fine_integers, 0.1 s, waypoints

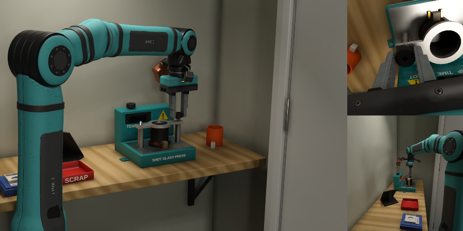R 611 -156 138, 0 0 -100, -79 62 0, 29. Camera -1045 -707 573, 92 31 -25, 33 -94 2
61077,-15552,13774,-13716,28199,37,2852

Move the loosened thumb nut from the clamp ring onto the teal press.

61054,-15533,14448,-13428,28350,61,1680
